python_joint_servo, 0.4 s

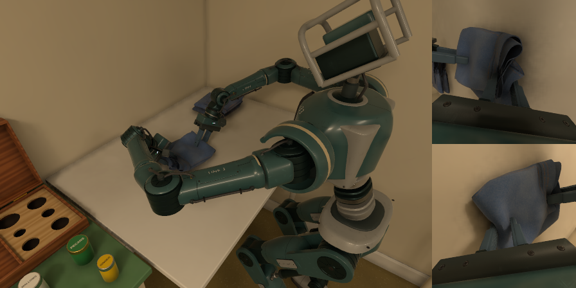R joints 92 8 -103 79 -78 48 -105, 492 120 804, 7 50 -86, 13 86 50, 26. L joints 76 59 -82 81 -60 75 -168, 499 268 805, -3 -61 -79, 4 79 -61, 26. Torso joints 263. Base. Camera -158 724 1465, 54 -59 -60, -73 -68 1
right.servo_j([1.613, 0.141, -1.804, 1.383, -1.353, 0.842, -1.830])
right.gripper.move(0.026)
left.servo_j([1.331, 1.035, -1.437, 1.415, -1.039, 1.303, -2.933])
left.gripper.move(0.026)
torso.move(0.263)
base.move(0.000, 0.000, 0.000)

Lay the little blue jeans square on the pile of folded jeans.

right.servo_j([1.607, 0.131, -1.804, 1.371, -1.354, 0.838, -1.833])
right.gripper.move(0.015)
left.servo_j([1.326, 1.029, -1.436, 1.417, -1.037, 1.295, -2.933])
left.gripper.move(0.014)
